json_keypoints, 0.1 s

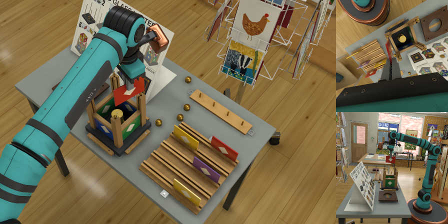R 560 88 308, 0 -1 -100, 25 97 -1, 3. Camera 78 -397 1172, 46 32 -83, 62 -78 4
{"arm": {"points": [560.0, 89.2, 427.7, 557.1, 77.1, 307.8, 562.9, 99.5, 307.6]}}

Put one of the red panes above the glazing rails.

{"arm": {"points": [561.2, 98.0, 397.5, 560.5, 88.0, 277.5, 561.0, 108.0, 277.5]}}
